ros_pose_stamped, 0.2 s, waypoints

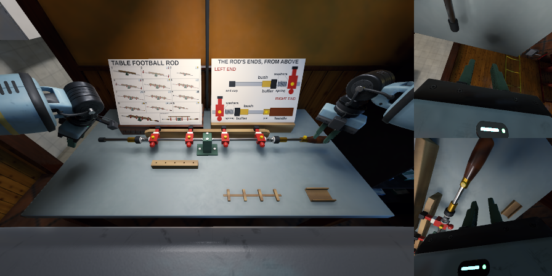R 477 -438 1050, 3 0 -100, -67 -74 -2, 24. L 451 468 1069, 1 64 -77, -100 0 -1, 36. Base. Head 0 46. Camera 112 0 1429, 69 0 -72, 0 -100 0
right_pose: {position: {x: 0.4772, y: -0.4381, z: 1.0501}, orientation: {x: -0.932, y: 0.361, z: -0.012, w: 0.006}}
right_gripper: {position: 0.0241}
left_pose: {position: {x: 0.4513, y: 0.4675, z: 1.0691}, orientation: {x: -0.665, y: 0.665, z: 0.238, w: 0.242}}
left_gripper: {position: 0.0364}
base: {forward: 0.0000, left: 0.0000, turn_left: 0.000}
head: {pan: -0.001, tilt: 0.807}

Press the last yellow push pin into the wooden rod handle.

right_pose: {position: {x: 0.4533, y: -0.4402, z: 1.0631}, orientation: {x: -0.933, y: 0.361, z: -0.006, w: 0.008}}
right_gripper: {position: 0.0361}
left_pose: {position: {x: 0.4515, y: 0.4675, z: 1.0687}, orientation: {x: -0.665, y: 0.665, z: 0.239, w: 0.242}}
base: {forward: 0.0000, left: 0.0000, turn_left: 0.001}
